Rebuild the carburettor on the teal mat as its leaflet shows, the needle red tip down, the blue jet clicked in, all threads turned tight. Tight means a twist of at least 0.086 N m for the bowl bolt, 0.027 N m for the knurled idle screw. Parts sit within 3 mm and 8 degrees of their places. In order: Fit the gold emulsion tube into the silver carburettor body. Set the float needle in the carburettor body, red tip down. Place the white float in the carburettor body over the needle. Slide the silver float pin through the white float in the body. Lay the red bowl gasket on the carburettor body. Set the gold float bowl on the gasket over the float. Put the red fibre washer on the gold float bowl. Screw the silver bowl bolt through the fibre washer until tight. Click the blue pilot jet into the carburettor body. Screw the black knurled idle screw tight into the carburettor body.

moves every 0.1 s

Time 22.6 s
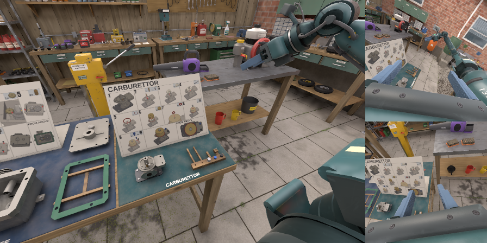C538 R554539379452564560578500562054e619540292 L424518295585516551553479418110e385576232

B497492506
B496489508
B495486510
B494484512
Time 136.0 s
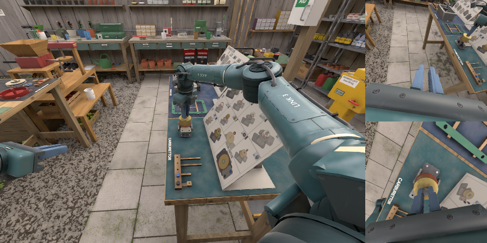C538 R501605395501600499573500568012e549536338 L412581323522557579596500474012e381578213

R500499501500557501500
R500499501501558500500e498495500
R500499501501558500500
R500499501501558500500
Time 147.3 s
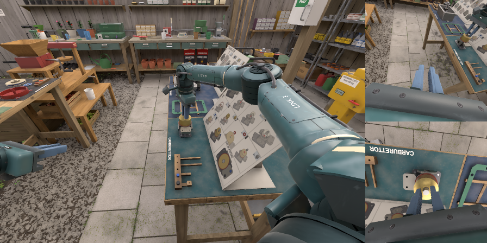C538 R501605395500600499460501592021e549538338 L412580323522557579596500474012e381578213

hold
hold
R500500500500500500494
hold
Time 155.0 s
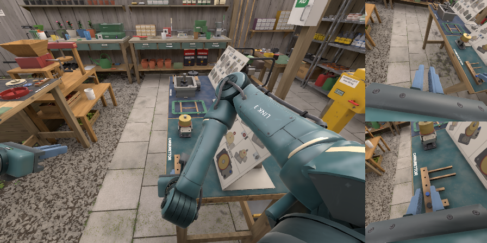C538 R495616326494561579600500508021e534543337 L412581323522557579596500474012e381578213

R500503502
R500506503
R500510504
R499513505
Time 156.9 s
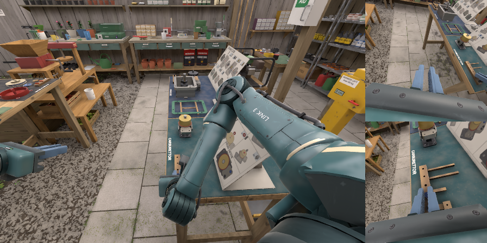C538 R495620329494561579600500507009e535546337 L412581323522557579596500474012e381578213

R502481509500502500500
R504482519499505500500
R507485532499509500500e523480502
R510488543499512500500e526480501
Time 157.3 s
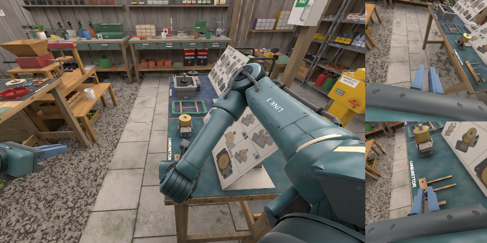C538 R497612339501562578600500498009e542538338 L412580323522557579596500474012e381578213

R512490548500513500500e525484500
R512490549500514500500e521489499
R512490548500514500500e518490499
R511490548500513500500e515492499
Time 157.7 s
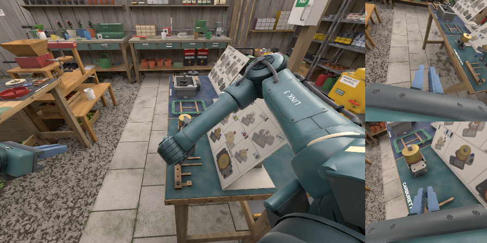C538 R502609359517563576598500478009e551533338 L412580323522557579596500474012e381578213

R512489548501513500500e510494499
R512490548501513500500e503496499
R511492545501513500500
R510495541501511500500
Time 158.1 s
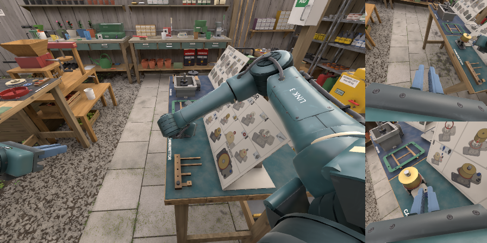C538 R506605379532562572592500460009e553531337 L412580323522557579596500474012e381578213

R506501525501507500500
R502507509
hold
hold
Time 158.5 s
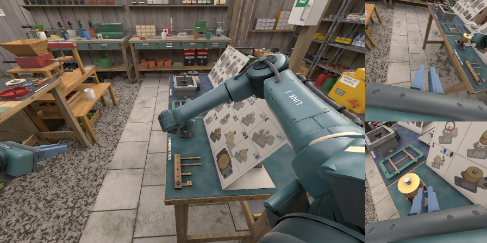C538 R507607383534561571590500457009e552533338 L412580323522557579596500474012e381578213

R500501499
R500501500
hold
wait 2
R500503500
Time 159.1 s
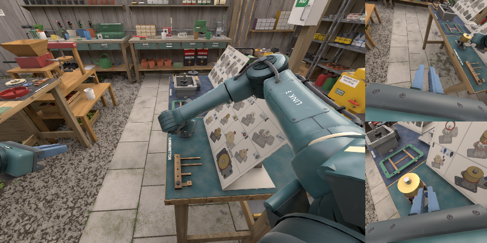C538 R507607383534561571590500457009e552533338 L412580323522557579596500474012e381578213

R501507500
R501509500
R500508500
R500507500
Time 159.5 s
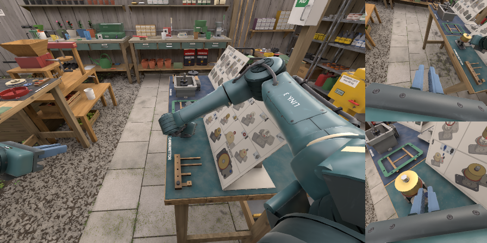C538 R507610383534561571590500457009e551535338 L412580323522557579596500474012e381578213

R500506500
R500504500
hold
hold
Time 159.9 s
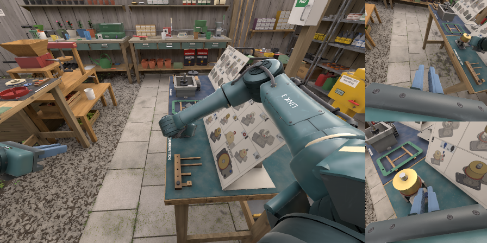C538 R507612383534561571590500457009e551536338 L412580323522557579596500474012e381578213

hold
R500502500
R500503501
R501504501
R501506501
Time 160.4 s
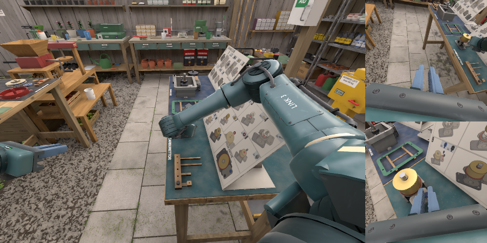C538 R507612384534561572590500457009e551536338 L412580323522557579596500474012e381578213

R501507502499500500500
R502509502
hold
hold
R501505501
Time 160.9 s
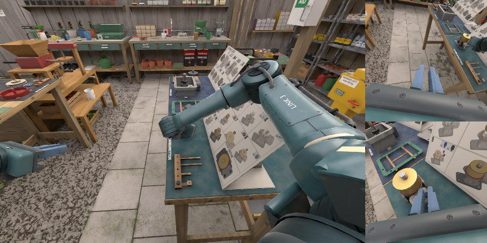C538 R507612384534561572590500457009e550536339 L412580323522557579596500474012e381578214

R501503501
R501501500
R500499499
hold
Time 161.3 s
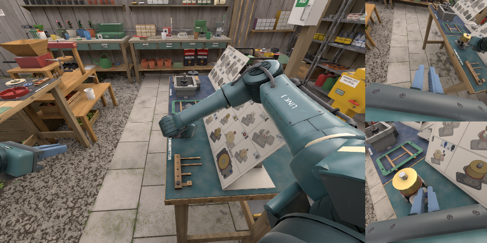C538 R507612383534561571590500457009e551536338 L412580323522557579596500474012e381578213

hold
hold
R500499499500500500510
R500499499500500500507
hold
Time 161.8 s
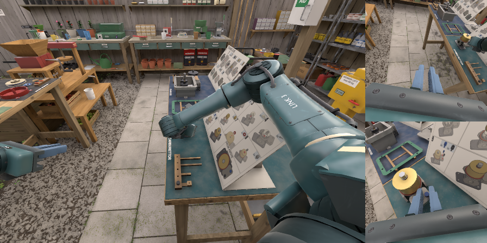C538 R507612383534562571590500457016e551536338 L412580323522557579596500474012e381578213

hold
hold
hold
R499495498
R498491495499499499500
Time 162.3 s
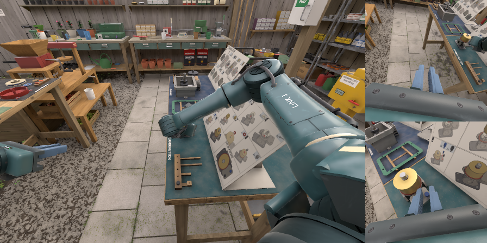C538 R507611383534562571590500457016e551536338 L412580323522557579596500474012e381578213

R496488488494494495500
R495488481488488491500
R493490474482480486500e511489498
R493496469478474483508e511491498
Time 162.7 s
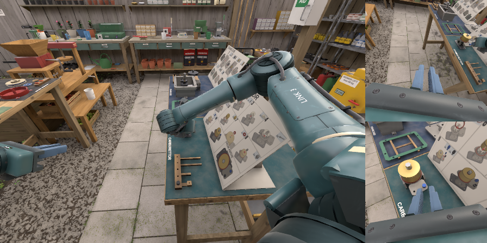C538 R505606374530570565595479479017e554531337 L412580323522557579596500474012e381578213

R494500467476470482500
R494501467476469483500
R493504466477467483500
R493505467478466485500
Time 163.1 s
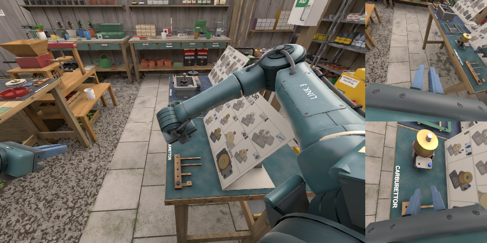C538 R502607360522583552584457533024e557527336 L412580323522557579596500474012e381578213

R493505466478465487500
R493505467479465488500
R493506466481464490500e502493498
R493506466481462491500
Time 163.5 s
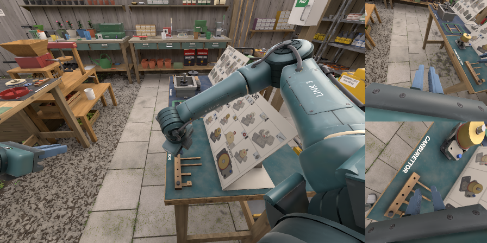C538 R500609345514592536547462580024e559525336 L412580323522557579596500474012e381578213

R494506466482461493500
R494507466482461495500
R494509467483461496500
R494510467484460498500
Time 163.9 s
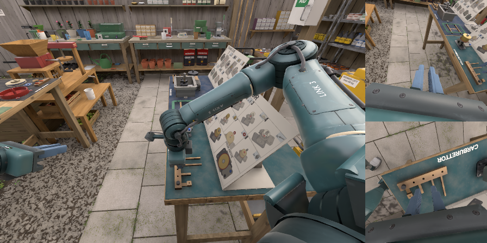C538 R498612333507598520499480598024e561525335 L412580323522557579596500474012e381578213

R494511469486461500500e503505501
R495511471487463501500e501505501
R496509478490471501500
R497506485493481501500
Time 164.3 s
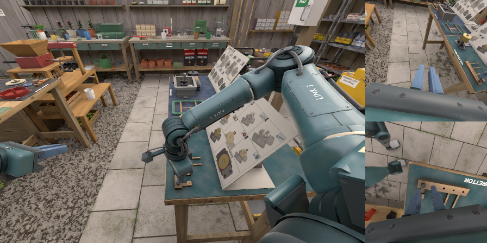C538 R496616321501600503451498587024e561528336 L412580323522557579596500474012e381578213

R499502493497491501500
hold
R500500500
hold
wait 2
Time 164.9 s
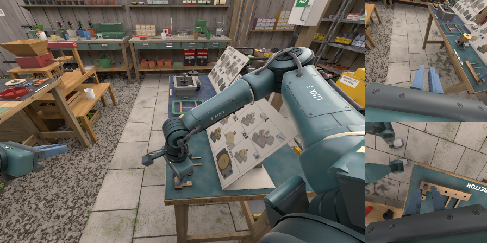C538 R495617319500600501444500583024e561528336 L412580323522557579596500474012e381578213

R501504500
R501507500
R501512500499499500500
R501514501
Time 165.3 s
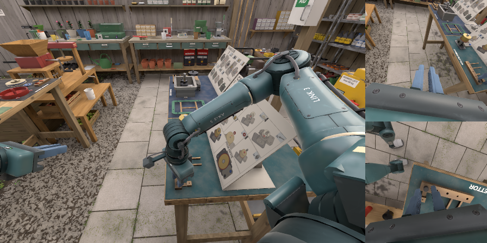C538 R496620319500600500443500582024e561530336 L412580323522557579596500474012e381578213

R501513501
R500508500
R500504499
hold
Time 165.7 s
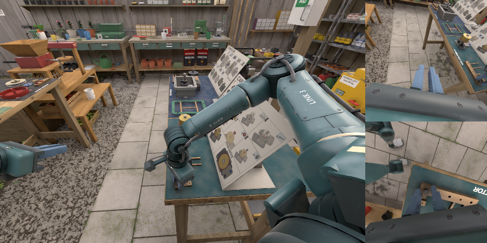C538 R496623319500600500443500582024e560532337 L412580323522557579596500474012e381578213

hold
R500500500500500500476
hold
hold
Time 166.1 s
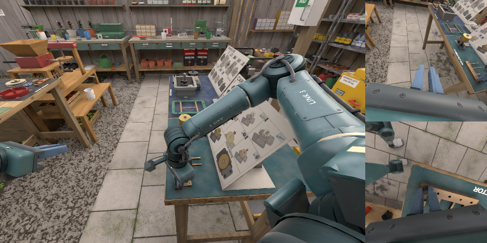C538 R496624319500600500443500582012e560532337 L412580323522557579596500474012e381578213

hold
hold
hold
R500492500
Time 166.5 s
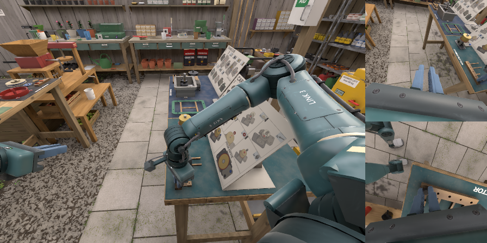C538 R496623319500600500443500582011e560532337 L412580323522557579596500474012e381578213

R500485502500499500500
R500481511500493500500
R501482523500484500500
R502485537500473500500e510490496
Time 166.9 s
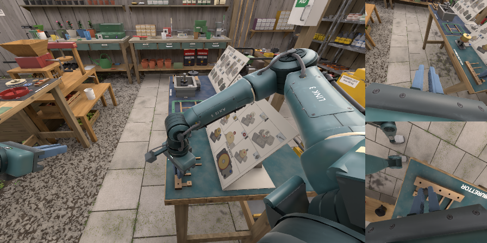C538 R496616326500600500431500572011e563529336 L412580323522557579596500474012e381578213

R503488548500465500500
R503490554500462500500
R504491555500461500500
R503491554501460500500
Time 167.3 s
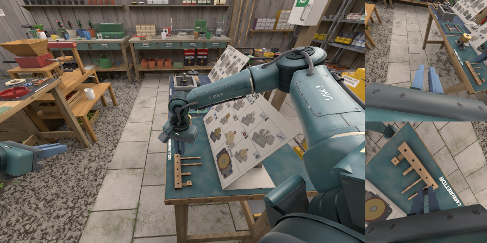C538 R497611348500600499404500526011e566528335 L412580323522557579596500474012e381578213

R503491553501460500500
R503490554501460500500
R503491554501460500500e485503504
R503491553501460500500
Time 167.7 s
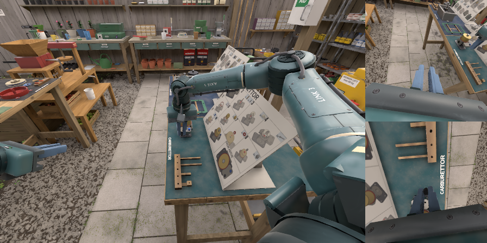C538 R498608370500600499405500470011e562530336 L412580323522557579596500474012e381578213

R503494547501464499500
R502502531501477499500
R501508513500490500500
R500507503
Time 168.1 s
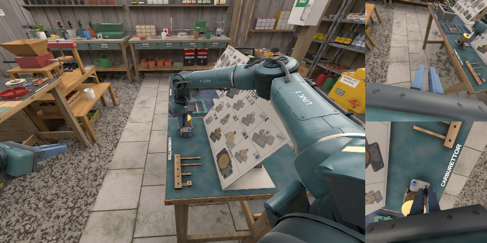C538 R498609381500600499417499445011e556533337 L412580323522557579596500474012e381578213

hold
hold
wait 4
R500503499501500500500
R500506499
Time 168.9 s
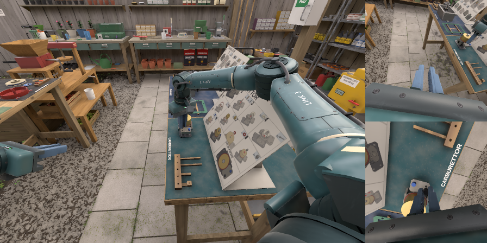C538 R498609381500600500417500445011e556534337 L412580323522557579596500474012e381578213

R500509499
R500509500
R500508500
R500507500
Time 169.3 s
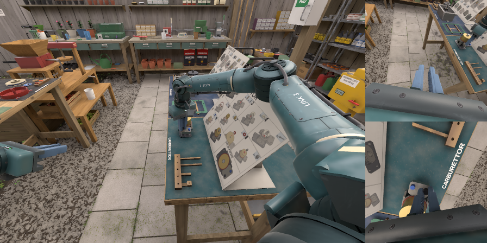C538 R498613381500600500417500445011e556535338 L412580323522557579596500474012e381578213

R500504500
hold
hold
R500501500500507500500
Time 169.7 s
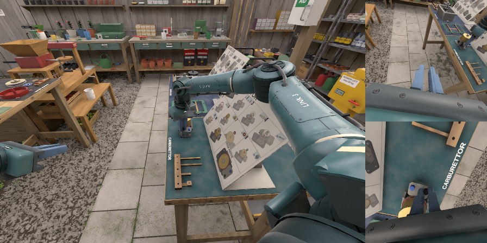C538 R498614381500600500416500445011e556536338 L412580323522557579596500474012e381578213

R500501500500518500500
R500501500500534500500
R500501500500548500500
R500501500500556500500e497495500
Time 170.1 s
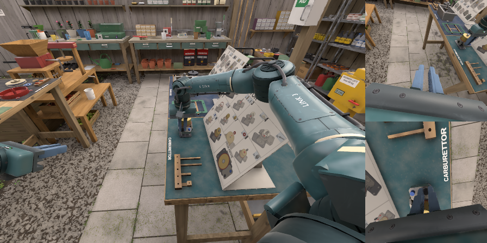C538 R498614381500600500400500496011e556536338 L412580323522557579596500474012e381578213

R500501500500558500500
R500501500500558501500
R500501500500557501500
R500501500500557501500e497494500
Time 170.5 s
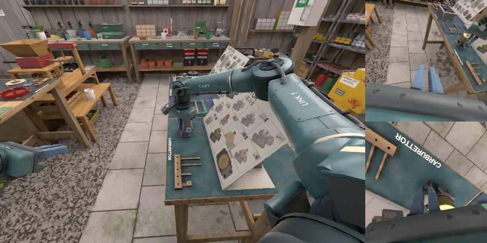C538 R498614381500600500429500571011e555534338 L412581323522557579596500474012e381578213

R500501500500558500500
R500501500500558500500
R500501500501557501500
R500501500501557501500
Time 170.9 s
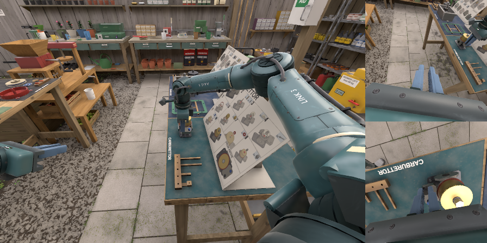C538 R498614381500600500505500600011e554532337 L412580323522557579596500474012e381578213

R500501500500557501500e501503501
R500501500500557500500
R500501500500557501500
R500501500500558501500
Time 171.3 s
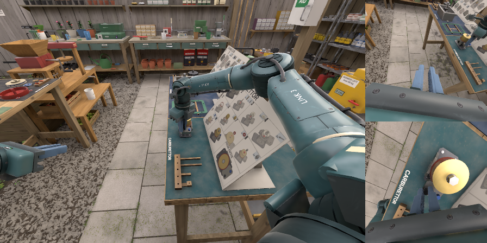C538 R498614381500600500569500572011e554532337 L412580323522557579596500474012e381578213

R500501501500557500500e501501499
R500501501500557500500
R500501501500557501500
R500501501500557501500
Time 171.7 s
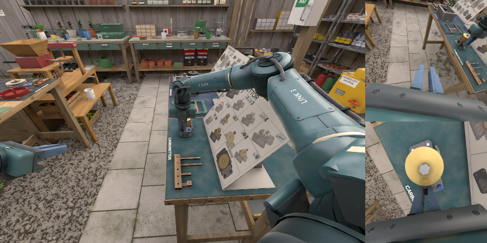C538 R498614381500600500599500489011e554532338 L412580323522557579596500474012e381578213

R500501501500558500500e503503499
R500501501500558500500
R500501501501557500500
R500501501501558500500
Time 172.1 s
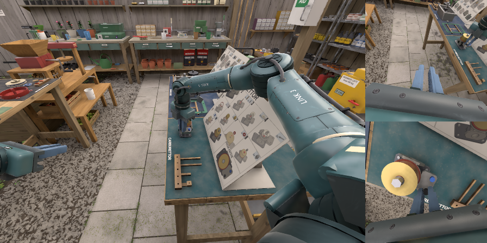C538 R498614381500600500559500419011e554532338 L412580323522557579596500474012e381578213

R500501500500557501500e502501500
R500501500500557501500
R500500500500554501500
R500500500500543500500
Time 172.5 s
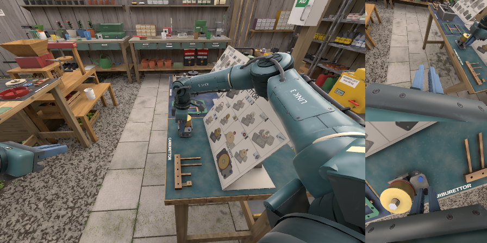C538 R498614381500600500492500400011e554532337 L412580323522557579596500474012e381578213

R500500500500527500500
R500500500500513500500
hold
hold
